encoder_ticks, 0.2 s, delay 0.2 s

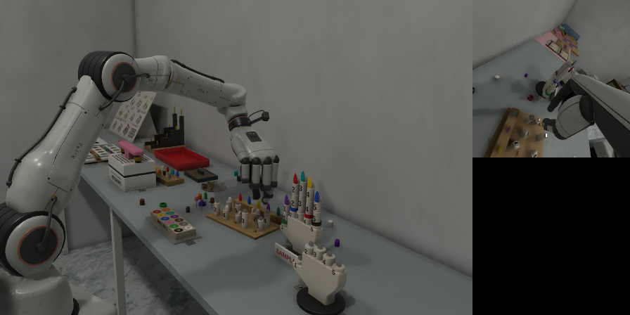R joints 7 30 77 -71 110 82, 622 -206 112, -3 -3 -100, -47 -88 4, 8, tips 21 45 176, 22 87 178, 9 62 106, -14 57 94, -30 56 84. Torso joints 353. Base. Camera -328 -705 508, 82 50 -26, 53 -85 2
2123,2390,2922,1237,3295,2976,8,21,45,176,22,87,178,9,62,106,-14,57,94,-30,56,84,353,0,0,2048

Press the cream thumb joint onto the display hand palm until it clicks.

2123,2401,2984,1277,3191,3050,10,21,45,176,21,88,178,9,62,106,-15,58,94,-30,56,84,354,0,0,2048
